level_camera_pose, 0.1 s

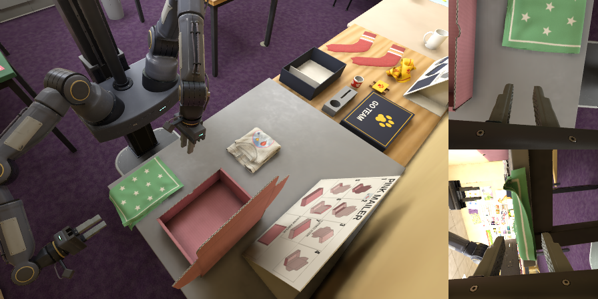R -418 832 241, 72 11 68, -8 99 -7, 48. L -119 691 465, -17 97 -16, -68 0 73, 26. Base. Camera 832, 1 83 55, 100 -2 0
R395708310572511568492599493048 L470673366483597484432500573026 B500500500

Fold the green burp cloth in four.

R397709312572511568492599493048
